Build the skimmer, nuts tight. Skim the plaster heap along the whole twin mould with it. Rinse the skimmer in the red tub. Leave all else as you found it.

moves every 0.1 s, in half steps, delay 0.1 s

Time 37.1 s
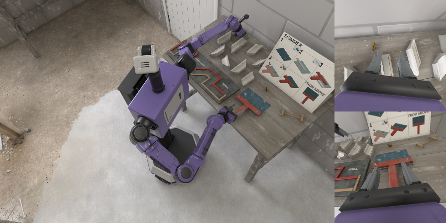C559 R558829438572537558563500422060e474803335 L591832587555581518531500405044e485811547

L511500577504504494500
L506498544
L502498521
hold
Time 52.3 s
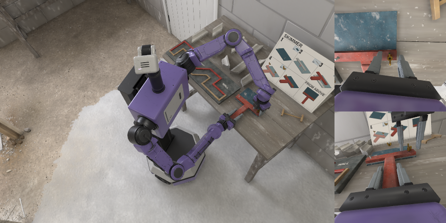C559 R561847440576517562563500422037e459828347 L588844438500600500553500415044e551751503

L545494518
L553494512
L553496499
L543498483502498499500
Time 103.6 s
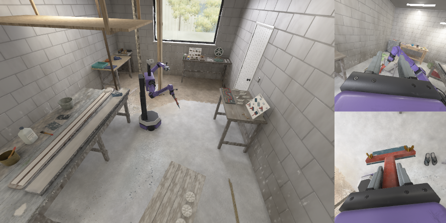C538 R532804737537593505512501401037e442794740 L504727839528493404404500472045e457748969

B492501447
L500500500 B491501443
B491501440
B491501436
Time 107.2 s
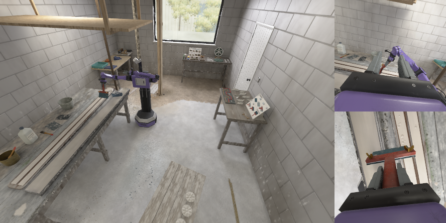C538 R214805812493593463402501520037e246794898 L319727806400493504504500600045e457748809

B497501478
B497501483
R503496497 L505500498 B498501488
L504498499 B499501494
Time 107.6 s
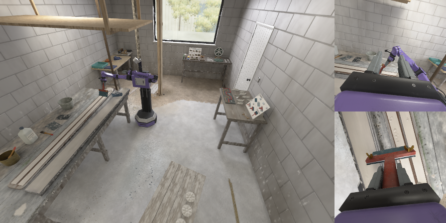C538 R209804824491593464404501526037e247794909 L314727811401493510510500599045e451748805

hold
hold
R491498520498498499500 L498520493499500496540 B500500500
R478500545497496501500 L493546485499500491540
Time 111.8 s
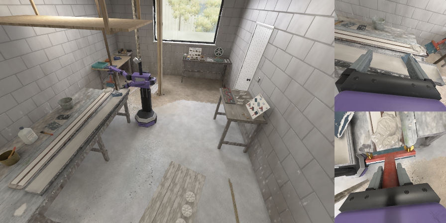C538 R192828958494589455401501514037e268787941 L303790791406534508509500600094e438765795

R505542491487502502500
R499534468482500502500
R493524442482498504500
R490514420484498503500
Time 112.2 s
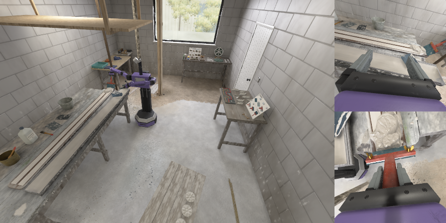C538 R193836958493586450401501515037e269792942 L303790791406534508509500600094e438765795

R484508401
R481506390
R481504385494498500500
R482502388e504552489
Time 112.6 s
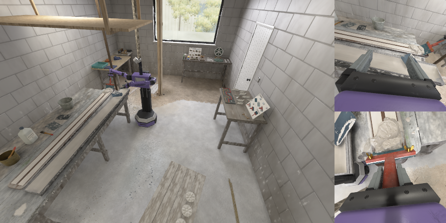C538 R191837945492583445401500514037e273799944 L303789791406534508509500600094e438765795

R483500392
R485500404496498499500
R487500421
R493500449
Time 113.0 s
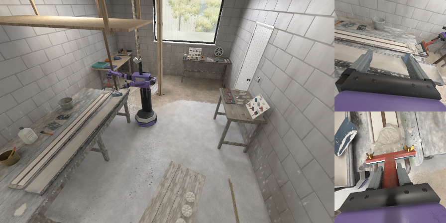C538 R189838929493583445401500513037e274807942 L303789791406534508509500600094e438765795

R497500471
R500500487498498499500
hold
hold
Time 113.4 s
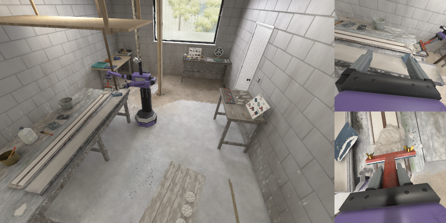C538 R188838923493583444401500513037e273809941 L303790791406534508509500600094e438765795

hold
hold
B501500500
B505500500
B510500500
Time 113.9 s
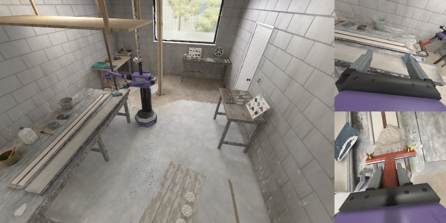C538 R188838922493583444401500513037e273809941 L303789791406534508509500600094e438765795

B517500500
B524500500
B530500500
B535500499
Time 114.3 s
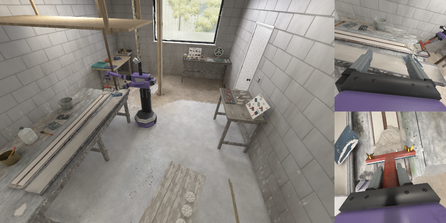C538 R187838916494583444401500512037e272808934 L302789784406534508509501600094e437765789

B541500499
B547500499
B552500500
B556500501
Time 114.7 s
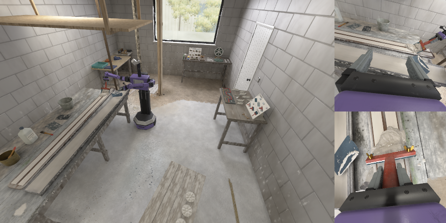C538 R184838899494583444401500512037e269808917 L299789768406534508509501600094e434765772

B560500501
B563500501
B567500501
B570500501
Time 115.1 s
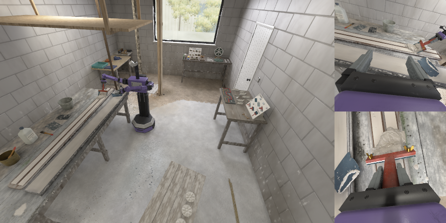C538 R179838873494583444401500512037e264809892 L295789742406534508509500600094e430765747

R499500496498500499500 B572500501
B573500501
B574500501
B574500501
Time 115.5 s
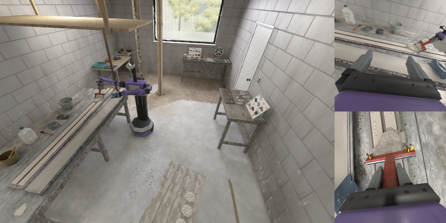C538 R174838842494583444401500512037e259809861 L290790712406534508508500600094e425765717

B574500501
B574500501
B573500501
B571500501
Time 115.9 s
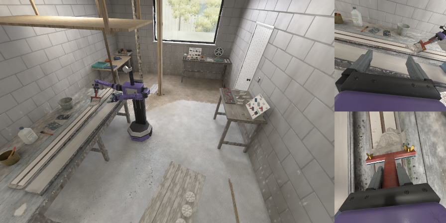C538 R169838810494583444401500511037e254809830 L285790680406534507508500600094e420765686

B569500501
B566500501
B562500501
B559500501
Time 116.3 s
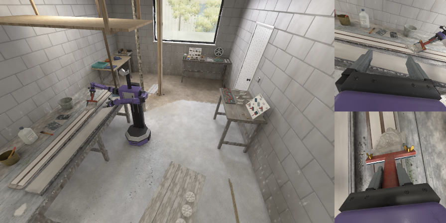C538 R164838780494583444401500511037e249809800 L281790650406534507508500600094e415765657

B555500501
B550500501
B544500501
B539500500
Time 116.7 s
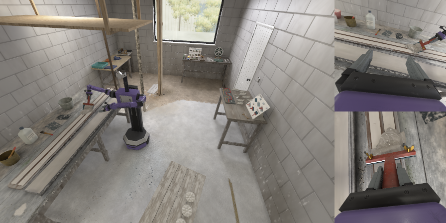C538 R160838756494583444401500511037e245809776 L277790627406534507508500600094e412765633

B533500500
B527500500
B521500501
B515500500
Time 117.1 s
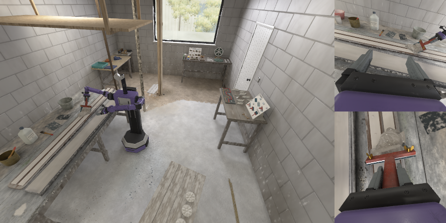C538 R158838742494583444401500511037e243809762 L275790612406534507508500600094e410765619

B509500500
hold
hold
hold
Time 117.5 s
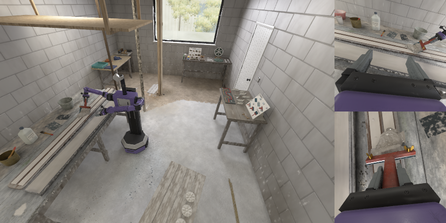C538 R157838737494583444401500511037e242809757 L274790608406534507508500600094e409765614

hold
hold
R504498476
R508498452498498499500
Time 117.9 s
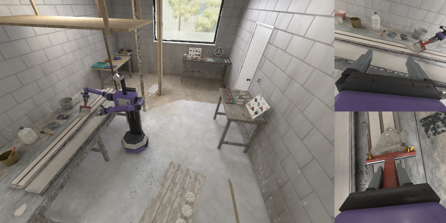C538 R157838738494582444401500511037e242809757 L274790608406534507507500600094e409765615

R511498419
R513498396
R509498382
R508498376496494499500
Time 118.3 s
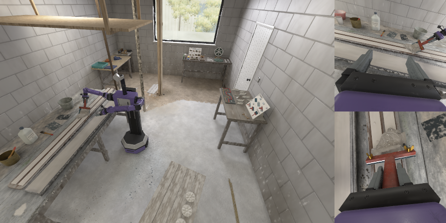C538 R158838729494583444401500511037e243813757 L274789608406534507507500600094e409765615

R505498372
R502500374497492497500
R503500389
R505500413
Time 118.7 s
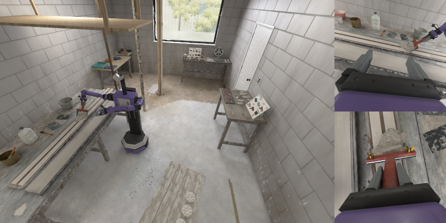C538 R157837711491583444401498513038e241818752 L274790608406534507507500600094e409765615

R508498441
hold
hold
hold
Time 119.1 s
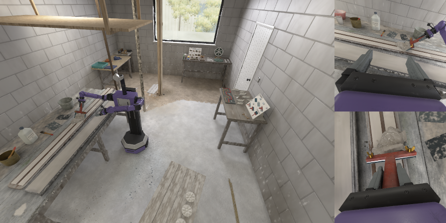C538 R156838701491583445401497512038e239820749 L274790608406534507507500600094e409765615

hold
hold
B502500500
B506500500
B513500500
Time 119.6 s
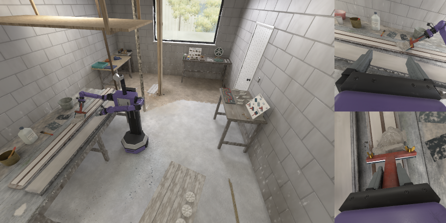C538 R156837701491583445401497512038e239820748 L274789608406534507507500600094e409765614

B520500501
B526500501
B533500501
B539500500
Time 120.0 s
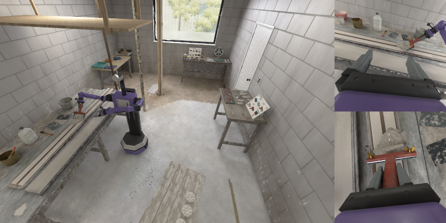C538 R155837693491583444401498512038e238820741 L273789601406534507507501600094e408765607

B545500500
B550500500
B555500500
B559500500
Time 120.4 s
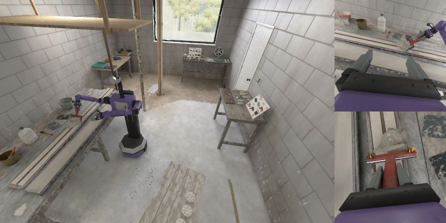C538 R153837674492583444401498512038e234820722 L270789582406534507507501600094e405765588

B563500500
B567500501
B569500501
B571500501
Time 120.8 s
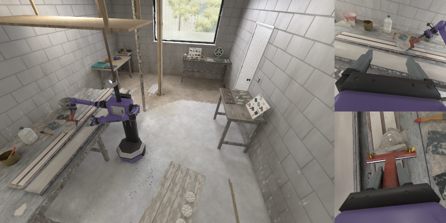C538 R149838647493583444401499512038e230820696 L266789556406534507507501600094e401765562

B573500501
B574500501
B574500501
B574500500
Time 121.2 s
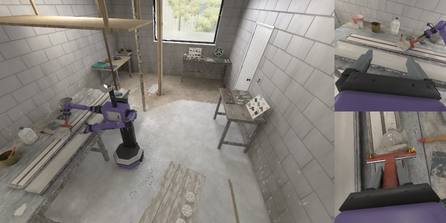C538 R144838616493583444401499511038e225819665 L262790524406534506507500600094e397765532

B573500500
B571500501
B568500501
B565500501
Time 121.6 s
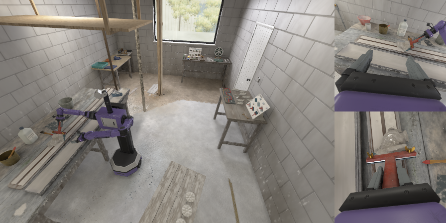C538 R140838584494583444401499510038e221819634 L257790493406534506507500600094e392765501

B562500500
B558500500
B553500501
B548500501
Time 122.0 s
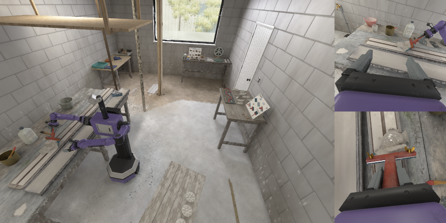C538 R136837558494583444400499510038e216819607 L253790467406534506507500600094e388765474

B543500501
B537500500
B531500500
B524500500
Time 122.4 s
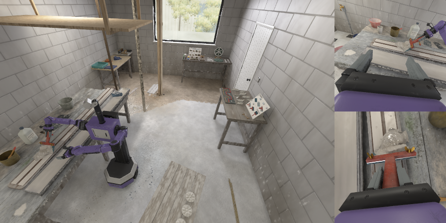C538 R133837538494583444400499509038e214819588 L251790448406534506506500600094e386765456

B517500500
B510500500
hold
hold
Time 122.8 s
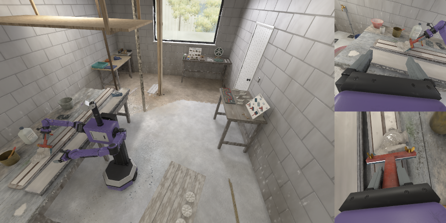C538 R132837531494583444400499509038e212819580 L250790440406534506506500600094e384765448

R501496504500500500500
R502486520509502499500
R501476539520502498500
R506466561529504495500
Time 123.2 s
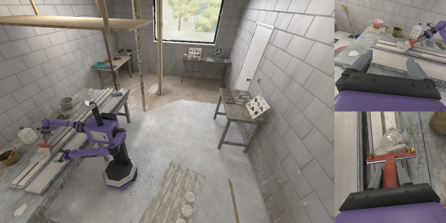C538 R132837531494583444400499509038e212819580 L250790440406534506506500600094e384765448

R511460578534506495500
R521460586531508496500
R530464585524508498500
R537476583511506500500
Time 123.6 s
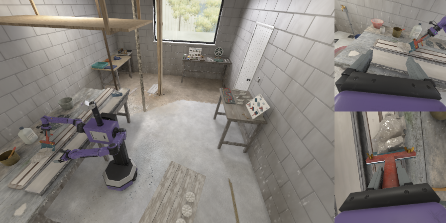C538 R133832542495591460401500512038e212810586 L250790440406534506506500600094e384765448

R538492579500504500500
R533504575493502502500
R524512572491502501500e538532513
R517514572493500502500e520556490
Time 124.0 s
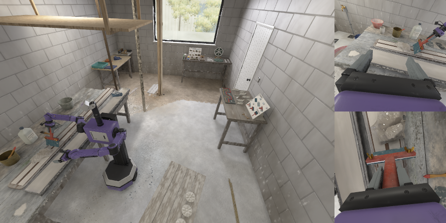C538 R139830555494593464401499514037e219807592 L250790440406534506506500600094e384765448

R514514575493500502500e507570473
R515512584e500564468
R517508597494500500500e500546475
R517506608e501524485
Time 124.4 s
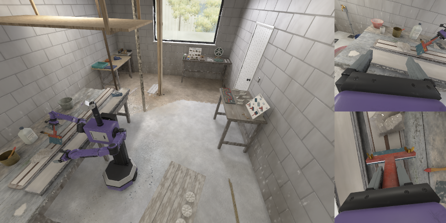C538 R141832566493592461401499514037e221816590 L250790440406534506506500600094e384765448

R517504614496502501500e503504499
R517504614e504490508
R519502615e505476517
R519504615498500499500
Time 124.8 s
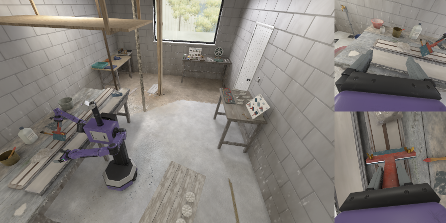C538 R143833584493590458401499515037e221818589 L250790440406534506506500600094e384765448

R518504612
R515504596500500500500
R512502574e505458521
R507500547
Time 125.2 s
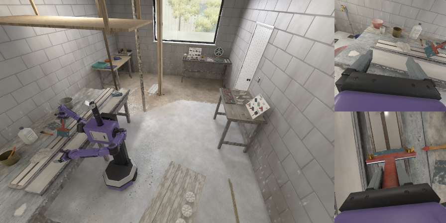C538 R146834601493589456401499514037e222812592 L250790440406534506506500600094e384765448

R504500525
hold
hold
hold
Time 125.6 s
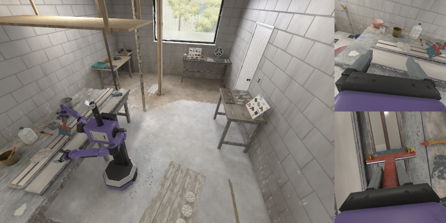C538 R147834606493589456401499515037e222809594 L250790440406534506506500600094e384765448

hold
B495500500
B486500500
B474500500
B464500501
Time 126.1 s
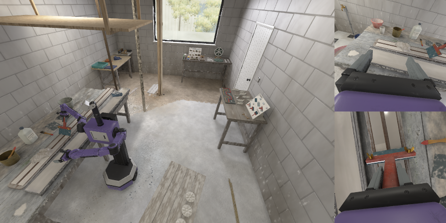C538 R147834608493590456401499515037e223809596 L250790441406534506506500600094e385765451

B455500501
B447500501
B440500501
B436500501
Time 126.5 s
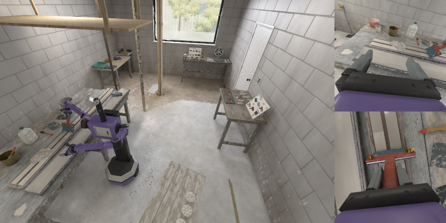C538 R150834627493589456401499514037e225809614 L253790460406534506506500600094e388765469

B433500501
B431500501
B431500501
B434500501
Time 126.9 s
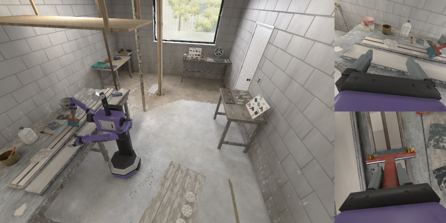C538 R154834654493589456401499514037e229809642 L257790488406534506506500600094e392765497

B438500501
B444500501
B451500501
B460500500
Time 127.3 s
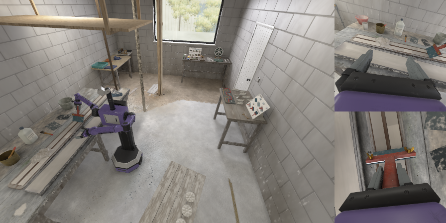C538 R157834681493589455401499514037e233809668 L261789515406534505506500600094e396765524

B469500500
B480500500
B491500500
hold
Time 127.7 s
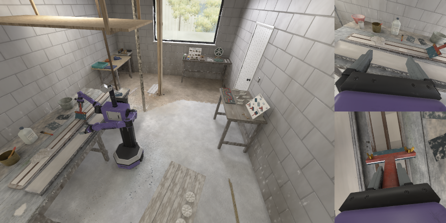C538 R159834695493589455401499514037e235809682 L264789529406534505505501600094e398765538

hold
hold
hold
hold
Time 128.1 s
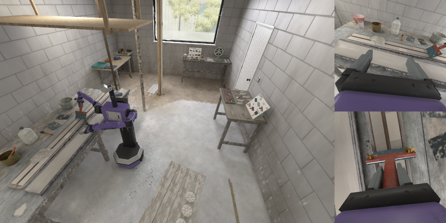C538 R159833694493590457401499514037e235808683 L263790528406534505506500600094e398765538

hold
hold
R499502508500500500500
R500504517498498499500
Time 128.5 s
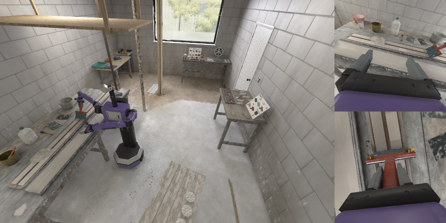C538 R159834695493590456401499514037e235808683 L263790529406534505506500600094e398765538

R500506530496496499500
R498506535e488460504
R501504534499498497500e488458504
R500504530e489462502
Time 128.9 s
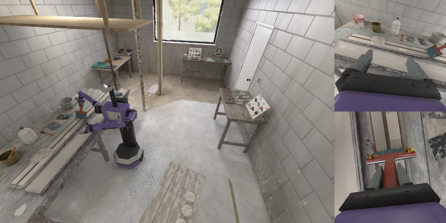C538 R159834698494588453401499512037e233805683 L263790529406534505506500600094e398765538

R501502522
hold
hold
hold
